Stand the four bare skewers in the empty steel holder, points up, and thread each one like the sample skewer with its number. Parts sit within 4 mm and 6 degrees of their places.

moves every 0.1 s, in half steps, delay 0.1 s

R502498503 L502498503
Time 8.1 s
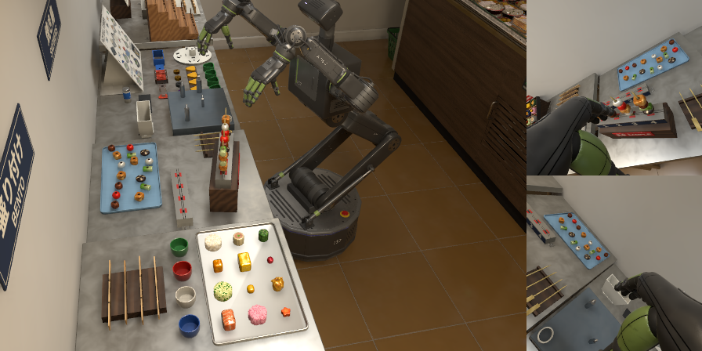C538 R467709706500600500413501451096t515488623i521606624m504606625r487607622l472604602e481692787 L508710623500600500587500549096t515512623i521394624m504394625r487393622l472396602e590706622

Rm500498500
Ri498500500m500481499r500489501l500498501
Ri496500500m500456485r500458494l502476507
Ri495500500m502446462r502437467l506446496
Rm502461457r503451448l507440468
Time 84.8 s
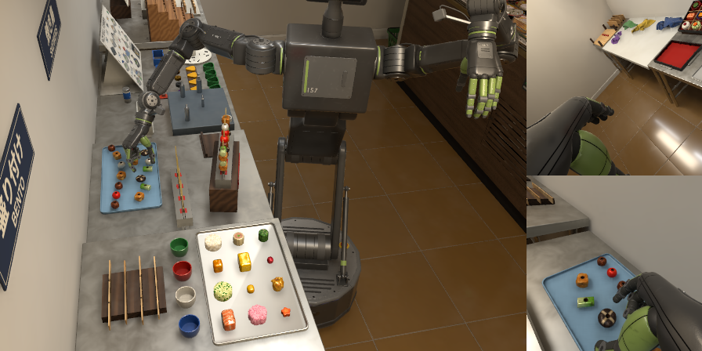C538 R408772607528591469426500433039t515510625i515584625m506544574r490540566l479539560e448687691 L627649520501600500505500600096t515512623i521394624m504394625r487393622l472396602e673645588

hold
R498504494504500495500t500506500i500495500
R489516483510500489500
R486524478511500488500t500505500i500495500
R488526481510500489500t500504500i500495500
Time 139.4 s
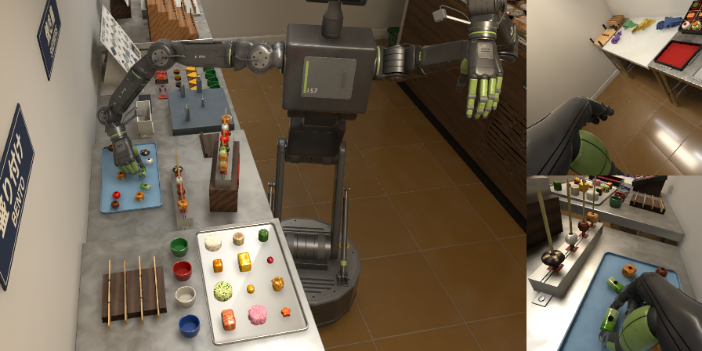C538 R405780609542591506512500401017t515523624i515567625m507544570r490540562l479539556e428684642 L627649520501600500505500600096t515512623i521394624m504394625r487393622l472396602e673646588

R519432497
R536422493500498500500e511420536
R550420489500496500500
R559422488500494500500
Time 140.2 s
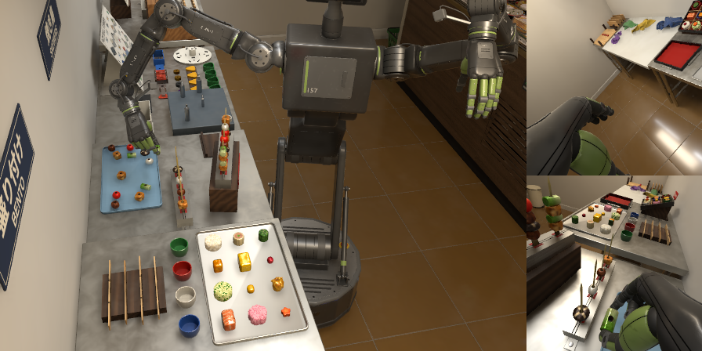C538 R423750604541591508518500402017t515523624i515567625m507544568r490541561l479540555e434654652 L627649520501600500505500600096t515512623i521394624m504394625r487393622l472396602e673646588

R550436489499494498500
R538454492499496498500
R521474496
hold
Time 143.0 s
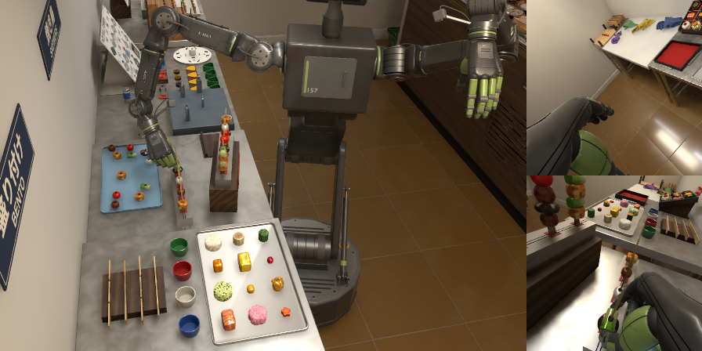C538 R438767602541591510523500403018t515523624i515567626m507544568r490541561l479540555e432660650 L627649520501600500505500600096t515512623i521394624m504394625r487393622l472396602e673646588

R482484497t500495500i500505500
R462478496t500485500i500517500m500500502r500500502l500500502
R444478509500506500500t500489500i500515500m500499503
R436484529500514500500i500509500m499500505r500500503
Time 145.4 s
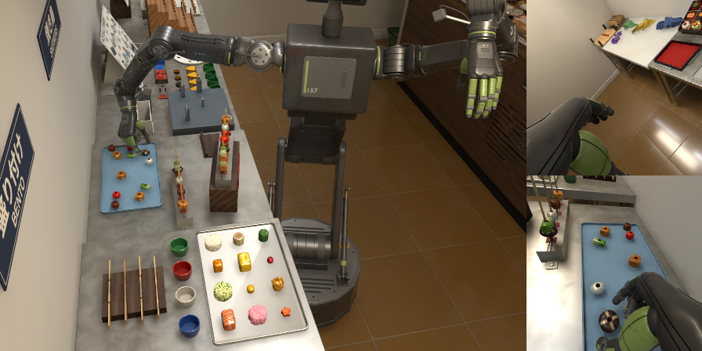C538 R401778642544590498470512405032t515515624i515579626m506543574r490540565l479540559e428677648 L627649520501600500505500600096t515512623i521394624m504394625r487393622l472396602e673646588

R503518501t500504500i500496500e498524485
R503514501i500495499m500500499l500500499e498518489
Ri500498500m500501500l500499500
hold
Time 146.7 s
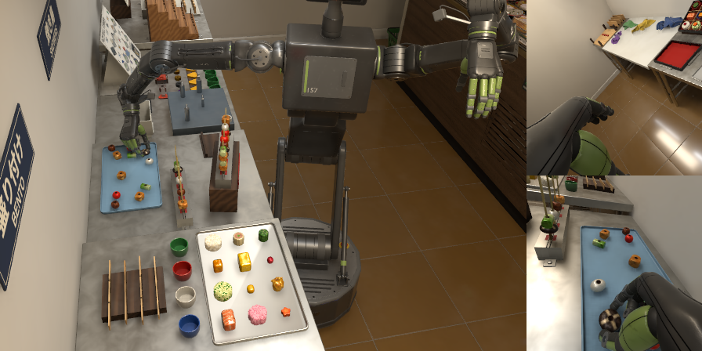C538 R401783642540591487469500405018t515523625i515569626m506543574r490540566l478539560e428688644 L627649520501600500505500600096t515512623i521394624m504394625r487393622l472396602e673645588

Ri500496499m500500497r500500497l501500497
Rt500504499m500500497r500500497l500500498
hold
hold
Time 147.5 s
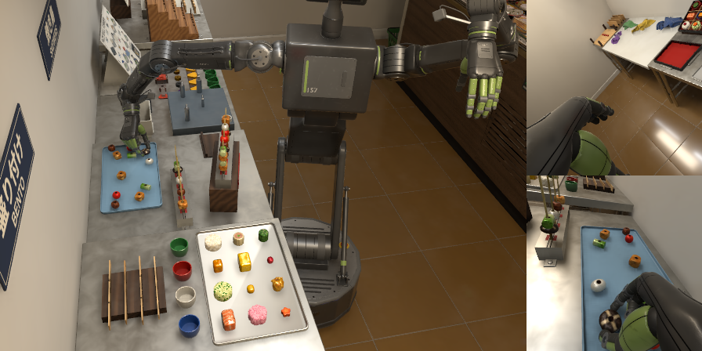C538 R401782642540591487469500405018t515523624i515568625m506544568r490541561l479540555e428687644 L627649520501600500505500600096t515512623i521394624m504394625r487393622l472396602e673645588

R506448494500498500500e500440507 Le500502500
R518436469500492500500
R532436442500488500500
R540440418498484501500
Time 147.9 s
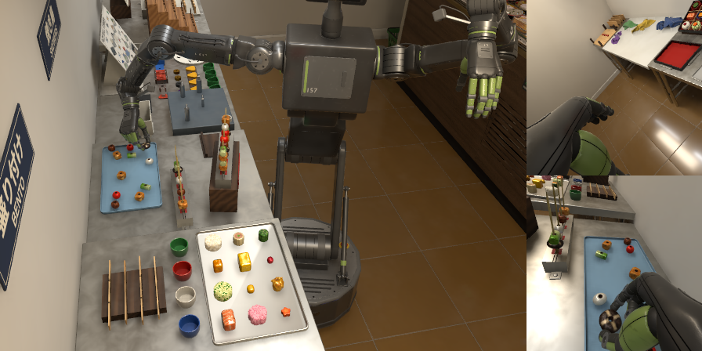C538 R404772638541591489473500404018t515523624i515568625m506544568r490541561l479540555e428675646 L627648520501600500505500600096t515512623i521394624m504394625r487393622l472396602e673646588

R544450410500482500500
R546454409500480500500
R549454409499480498500
R549454409499482498500
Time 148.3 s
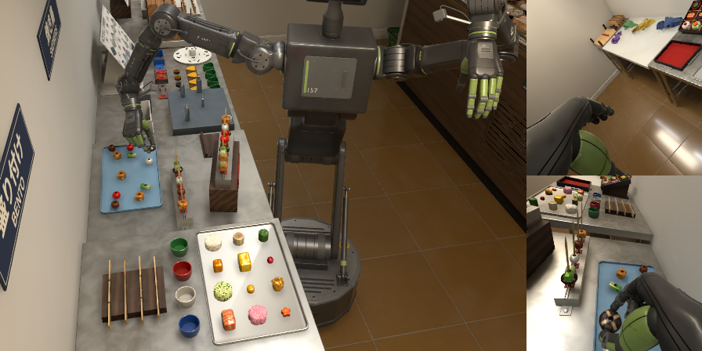C538 R413762619542591495486500401018t515523624i515568625m506544568r490541561l479540555e432658646 L627649520501600500505500600096t515512623i521394624m504394625r487393622l472396602e673646588

R547454410500482500500
R547454410498482501500
R547452410498482501500
R547454410499482498500
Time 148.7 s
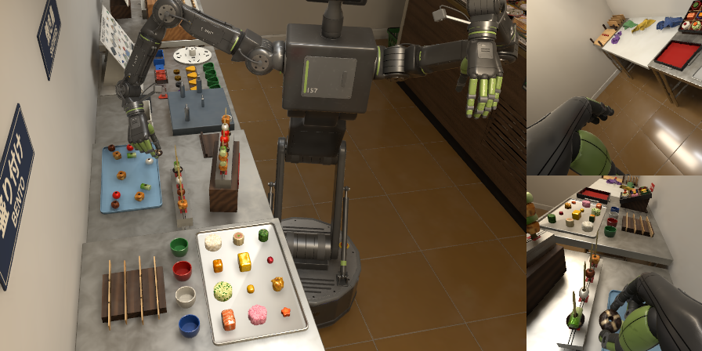C538 R423753600542591500500500400018t515523624i515568625m506544568r490541561l479540555e435648643 L627649520501600500505500600096t515512623i521394624m504394625r487393622l472396602e673646588

R547454410499482498500
R547454410500482500500t499505499i501496499
R548454412498482501500
R541462426497484499500
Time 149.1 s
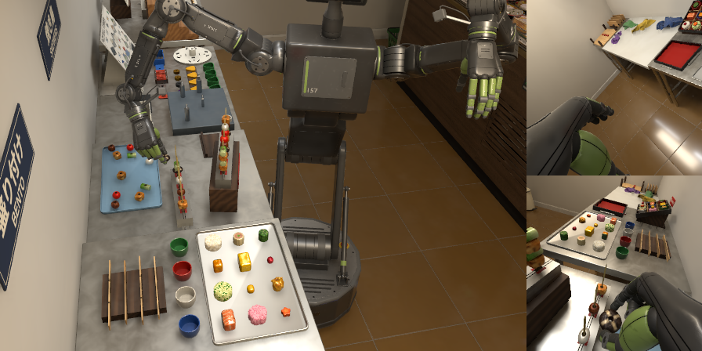C538 R434742579541591507516501401018t514523624i515568625m506544568r490541561l479540555e438642634 L627649520501600500505500600096t515512623i521394624m504394625r487393622l472396602e673646588

R531470445499488498500
R517482470
hold
R499496503498500501500
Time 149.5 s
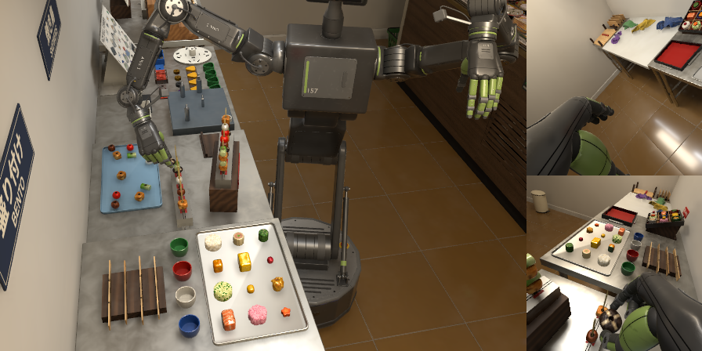C538 R438739571542590510521501402018t514523624i515568625m506544568r490541561l479540555e439641630 L627649520501600500505500600096t515512623i521394624m504394625r487393622l472396602e673646588

hold
R507498503
R527502504
R545506507
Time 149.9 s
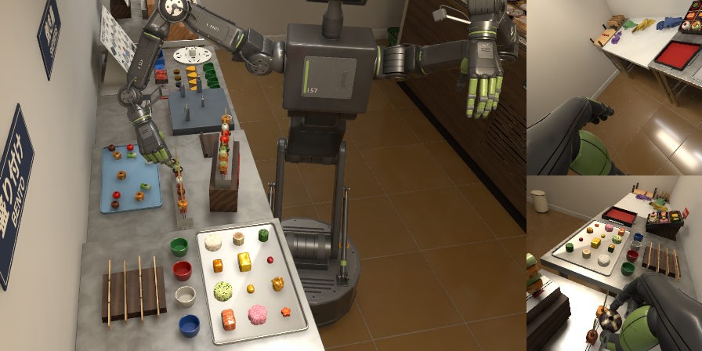C538 R439739571541591509521500402018t514523624i515568625m506544568r490541561l479540555e439641631 L627649520501600500505500600096t515512623i521394624m504394625r487393622l472396602e673646588

R536510508t501504499
R515514505
R501520502
R500530500
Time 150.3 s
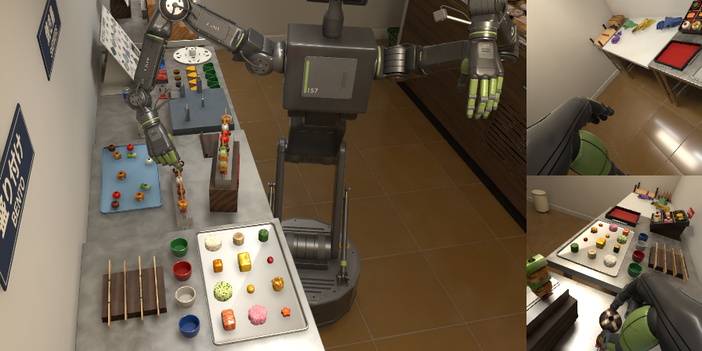C538 R445742572541591509521500402018t514523624i515568625m506544568r490541561l479540555e439641632 L628649520500600500505500600096t515512623i521394624m504394625r487393622l472396602e673646588

R501544502
R501558502
R499570503
R501576502
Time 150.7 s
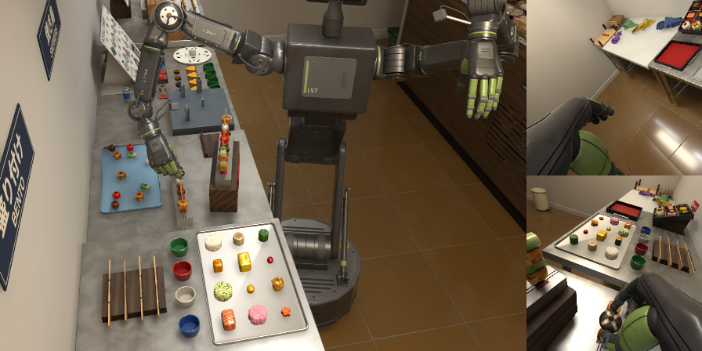C538 R444752572541591509521500402018t514523624i515568625m506544568r490541561l479540555e435648631 L627649520501600500505500600096t515512623i521394624m504394625r487393622l472396602e673646588

R502562503
R501540502
R501516502
hold
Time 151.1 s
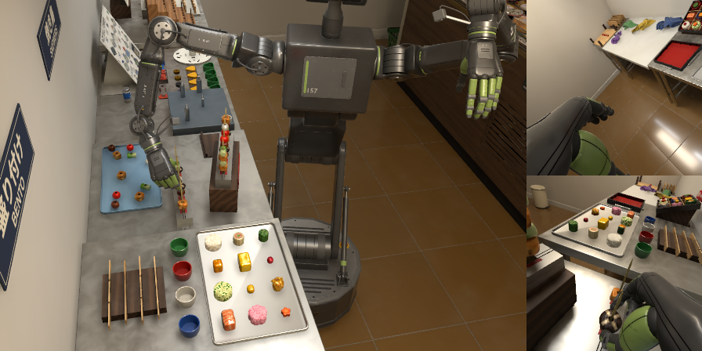C538 R444765572541591509521500402018t514523624i515568625m506544568r490541561l479540555e431660631 L627649520501600500505500600096t515512623i521394624m504394625r487393622l472396602e673646588

Rt502505500
hold
R501498502t501503500i500497500
Rt499501500i500499500
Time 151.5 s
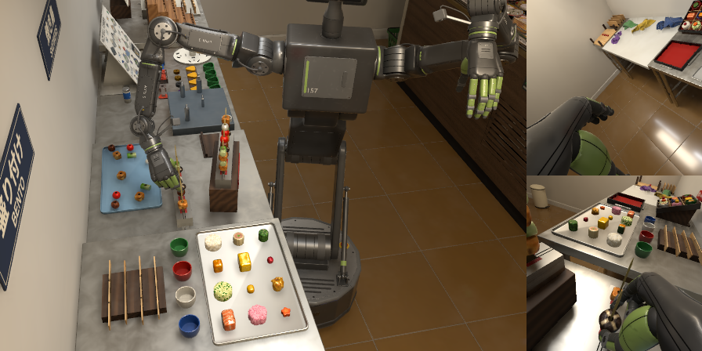C538 R444765572541591509521500402018t516523624i515568625m506544568r490541561l479540555e431661631 L627649520501600500505500600096t515512623i521394624m504394625r487393622l472396602e673646588

R501500502t499499500i500501500
Rt499497500i500503500
R498494501t499495500i500505500
R482484497t500490500i500511500m500500502r500500502l500500502
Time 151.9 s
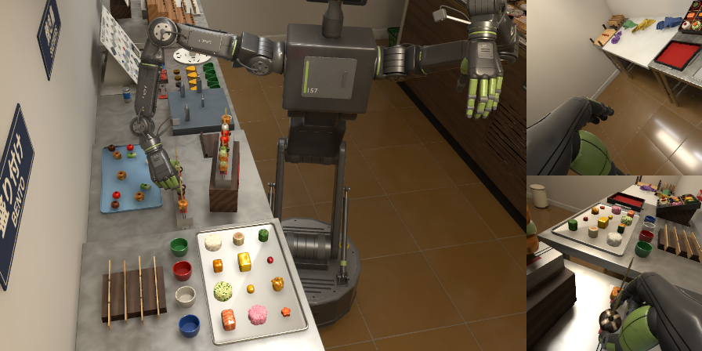C538 R444765572541591509521500402022t515521625i515571626m506544568r490541561l479540555e430661631 L627649520501600500505500600096t515512623i521394624m504394625r487393622l472396602e673646588

R460474497500502500500t500493500i500509500m500499505l500499503
R440474510500508500500
R428482529500516500500m500500504r500500502l500499502
R428494555500526500500
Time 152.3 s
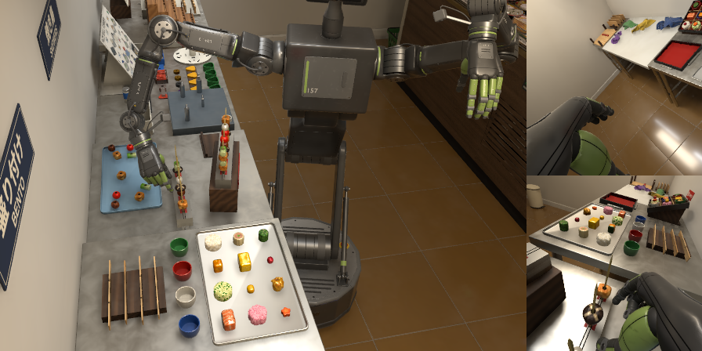C538 R434761573542591508517500401033t514514625i515581626m506543573r490541563l478539558e431659631 L627649520501600500505500600096t515512623i521394624m504394625r487393622l472396602e673646588

R434506575500532500500r499500502
R437512583498534501500l501500501
R440512584498536501500r500499501
R440512584500536500500t501500500r500499501
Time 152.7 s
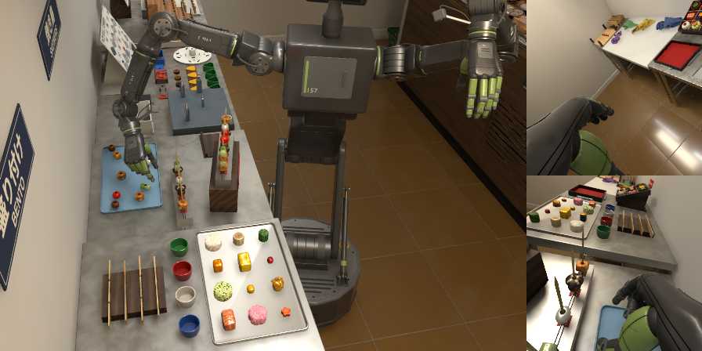C538 R420762587542591497494499400034t514513625i515581626m506544574r490541565l479539559e431658637 L627649520501600500505500600096t515512623i521394624m504394625r487393622l472396602e673646588

R440514584502536499500
R440514584502534499500
R440512584501534502500
R440512581501536502500
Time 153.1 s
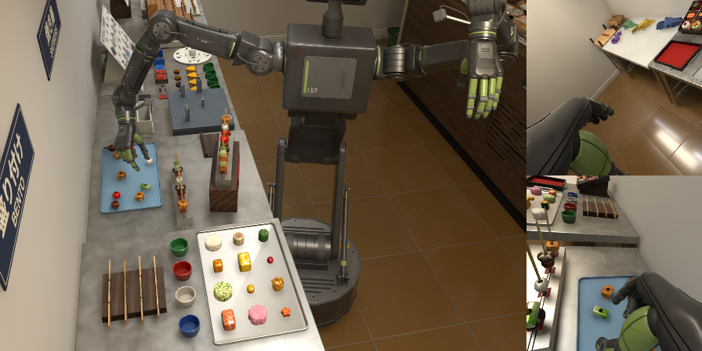C538 R406766605541590486468500405034t515513625i515581626m506544574r490540566l479539560e431660641 L627649520501600500505500600096t515512623i521394624m504394625r487393622l472396602e673646588

R440512581500536500500
R441514583500536500500
R441512583500536500500
R440512581500536500500
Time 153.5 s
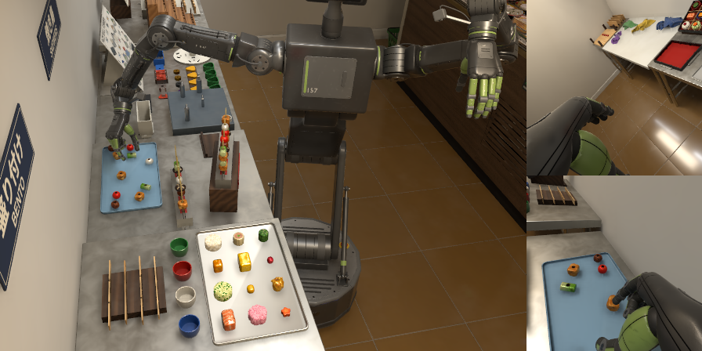C538 R392769622535590476443500418034t515513625i515581626m506544574r490540566l479539560e429666643 L627649520501600500505500600096t515512623i521394624m504394625r487393622l472396602e673646588

R443512577501534502500
R454512565501528502500
R465508549500522500500
R481504526500512500500
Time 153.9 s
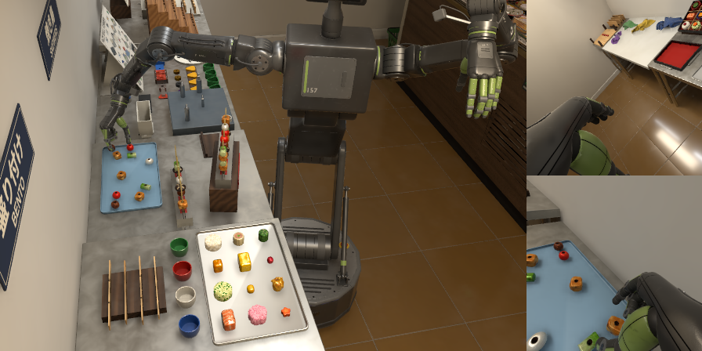C538 R380772637528590468425500434034t515513625i515581626m506544574r490540566l479539560e428678644 L627649520501600500505500600096t515512623i521394624m504394625r487393622l472396602e673646588

hold
R503498501
hold
R502500499t500505500i500495500
R498510494
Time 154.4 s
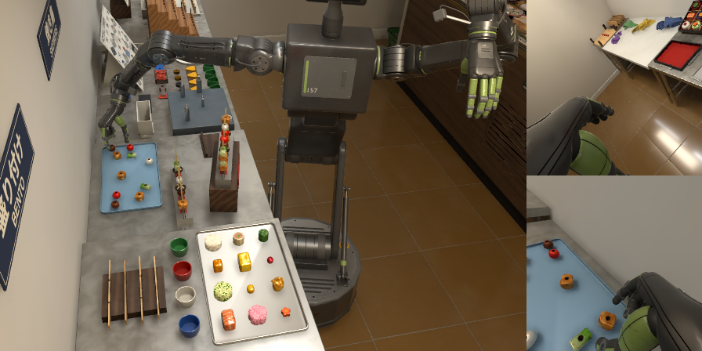C538 R379772639528591468424500435034t515513625i515581626m506544574r490540566l479539560e428679644 L627649520501600500505500600096t515512623i521394624m504394625r487393622l472396602e673646588

R495524489500498500500t500505500i500495500
R495532489t500504500i500494500
R497536492t500504500i500494500
R498530497t500504500i500494500
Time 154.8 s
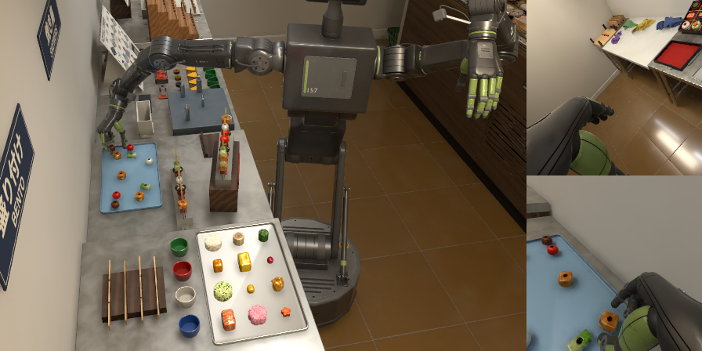C538 R378778636528590468425500434024t515519625i515573626m506544574r490540566l479539560e428684644 L627649520501600500505500600096t515512623i521394624m504394625r487393622l472396602e673646588

R500520500t500505500i500494500
R503508501t500505500i500494500
Rt500505500i500493500
Rt499505500i500493500
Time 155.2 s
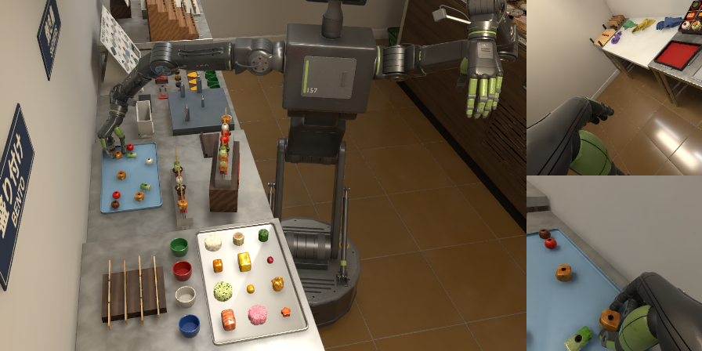C538 R377782636528591468425500434015t516525625i515566626m506544574r490540566l479539560e428689644 L627649520501600500505500600096t515512623i521394624m504394625r487393622l472396602e673646588

Rt500503499i500496499
Rt500505499i500495498m500500498r500501498l500500498
R500496500m500500497r500500497
Rm500500497r500500497l500500497
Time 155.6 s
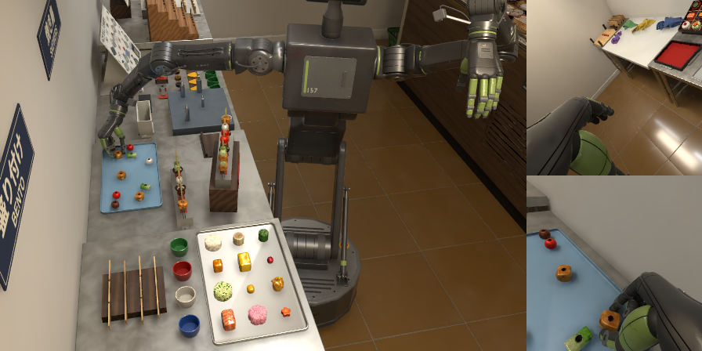C538 R377782636528591468425500434014t515525625i515564626m506544573r490540565l479539559e428689644 L627649520501600500505500600096t515512623i521394624m504394625r487393622l472396602e673646588

R501494502m500500497r500500497
R503492501
R503488501m500500498r500501498l500501498
R504470500500498500500
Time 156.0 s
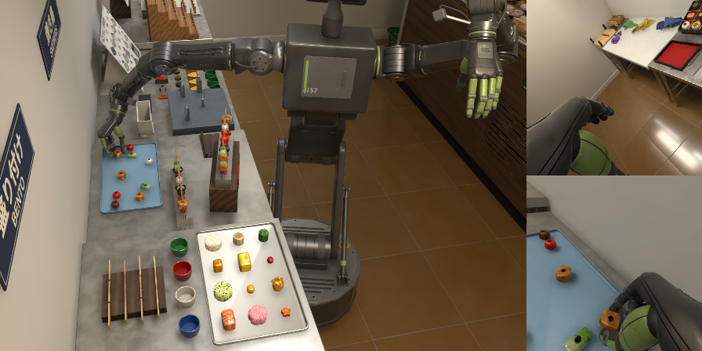C538 R377781636528591468425500434014t515525625i515564626m506544570r490540561l479539556e428689644 L627649520501600500505500600096t515512623i521394624m504394625r487393622l472396602e673646588

R508450495500494500500
R528438477500486500500
R550440459500474500500
R563444446500466500500
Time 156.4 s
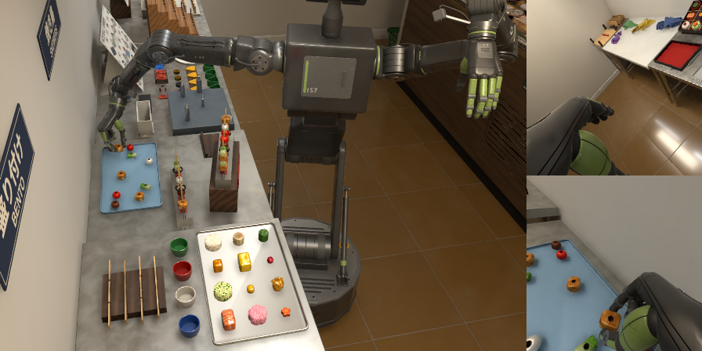C538 R381771633530591470430500429014t515525625i515564626m507544569r490541560l478540555e428678644 L627648520501600500505500600096t515512623i521394624m504394625r487393622l472396602e673646588

R570450439500462500500
R573454436500462500500
R573454436500460500500
R573454436500460500500
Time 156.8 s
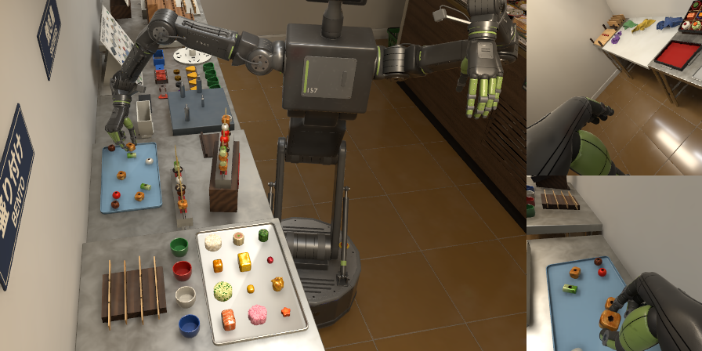C538 R396761620537591479451500413014t515525625i515564626m507544569r490541560l478540555e430661643 L627649520501600500505500600096t515512623i521394624m504394625r487393622l472396602e673646588

R573454436500460500500
R573454436499462498500
R573454436499462498500
R573456436502462499500
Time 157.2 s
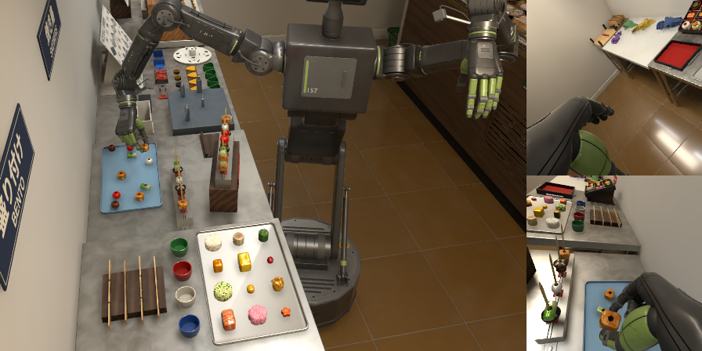C538 R412752607541591491478500402014t515525625i515564626m507544569r490541560l478540555e435649641 L627649520501600500505500600096t515512623i521394624m504394625r487393622l472396602e673646588

R573456436502462499500
R575454435499462498500
R572454438499462498500
R560462450500468500500
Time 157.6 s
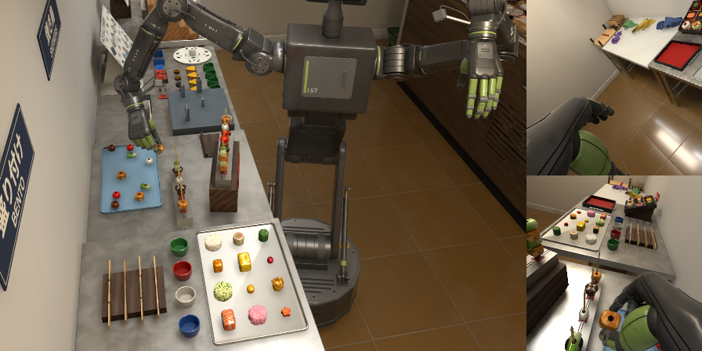C538 R429742591542591505510501401014t515525625i515564626m507544569r490541560l478540555e440638634 L627649520501600500505500600096t515512623i521394624m504394625r487393622l472396602e673646588

R546472464500478500500
R526484481499488498500
hold
R501496502
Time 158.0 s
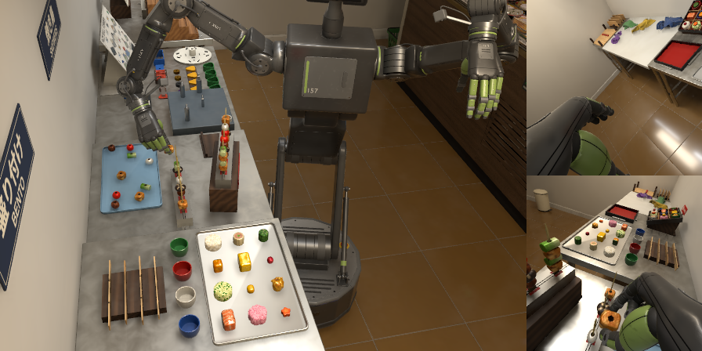C538 R435738586541591510521501402014t515525625i515564626m507544569r490541560l478540555e442636631 L627649520501600500505500600096t515512623i521394624m504394625r487393622l472396602e673646588

hold
R506498501
R524502501t502505499i501497499m500500499
R542506502498502501500
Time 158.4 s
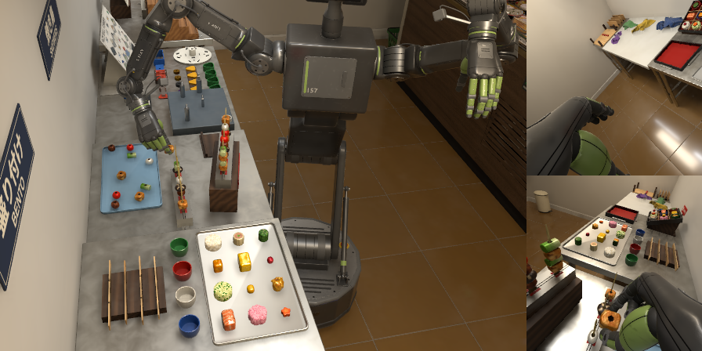C538 R436738586542590509521500402014t515525625i515564626m507544569r490541560l478540555e442636631 L627649520501600500505500600096t515512623i521394624m504394625r487393622l472396602e673646588

R533510503
R514514503
R502522503
R499532503
